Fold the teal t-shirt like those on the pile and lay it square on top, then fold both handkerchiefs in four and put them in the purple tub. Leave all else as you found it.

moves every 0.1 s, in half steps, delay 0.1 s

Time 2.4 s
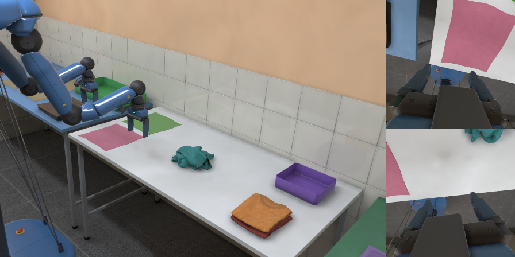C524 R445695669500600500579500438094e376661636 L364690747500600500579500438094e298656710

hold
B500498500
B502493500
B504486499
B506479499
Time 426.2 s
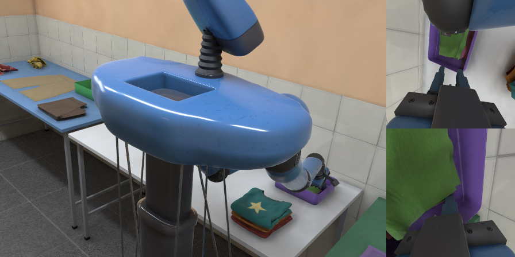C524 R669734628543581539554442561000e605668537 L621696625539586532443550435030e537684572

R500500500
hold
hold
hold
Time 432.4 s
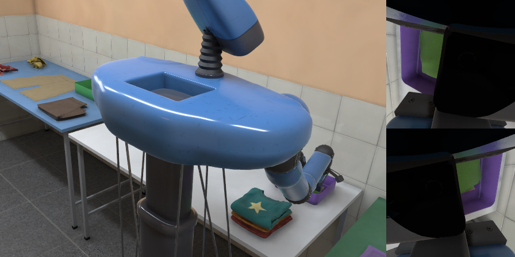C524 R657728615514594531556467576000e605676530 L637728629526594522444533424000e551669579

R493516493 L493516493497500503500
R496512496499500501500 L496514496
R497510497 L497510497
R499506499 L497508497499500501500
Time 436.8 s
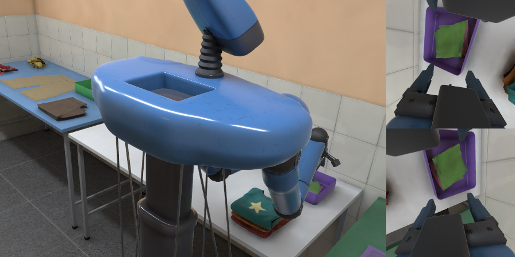C524 R647698603525588539558454567079e597686521 L622698624536588531443547433080e538684572

R491474487503502497505 L482474500503502497505
R492482491503502497500 L486480499
R495488494 L490486498503500500500
R497492497
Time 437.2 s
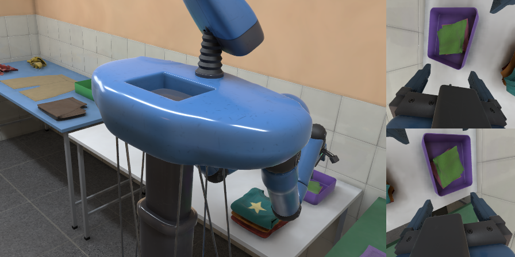C524 R644692601528587541558451565094e596687520 L617692624538587532443550435094e536685572

hold
hold
hold
hold
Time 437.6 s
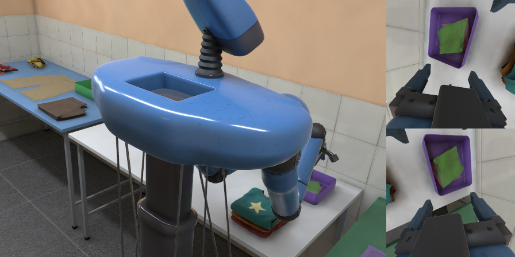C524 R644691600528587541558451565094e596687520 L617692624538586533443550435094e536685572

hold
hold
hold
hold
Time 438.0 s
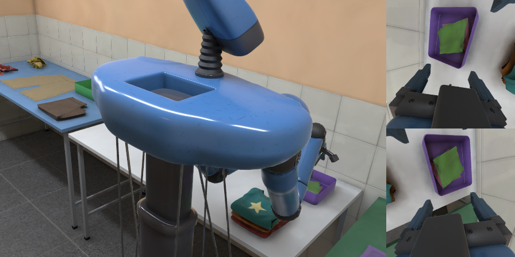C524 R644691600528587541558451565094e596687520 L617692624538586533443550435094e536685572

hold
hold
hold
hold
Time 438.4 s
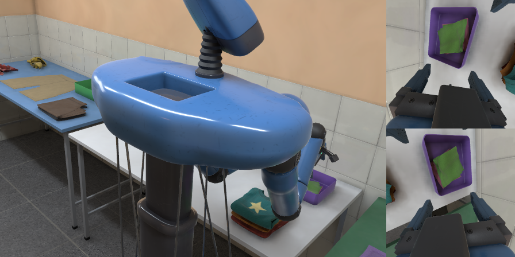C524 R644691600528587541558451565094e596687520 L617692624538586533443550435094e536685572

done
